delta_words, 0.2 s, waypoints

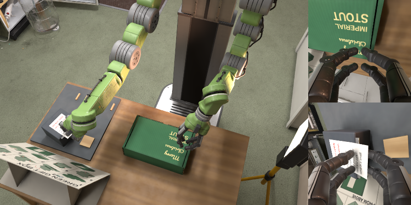R -356 1053 574, -44 85 30, 70 53 -48, 17, tips 18 -17 147, 18 16 147, -18 17 147, -18 -17 146. L 117 1009 489, -35 90 -27, 90 24 -36, 4, tips 19 10 147, 18 -10 147, -18 -10 147, -18 11 147. Base. Camera 1910, 0 83 56, 100 1 0

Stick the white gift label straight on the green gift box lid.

R right 1 up 3 near 1 tipaway 0 close 8t500506500i500495500m500495500r500505500 L right 0 tipright 1 close 1t500499499i500500500m500500500r500500500 B500500500
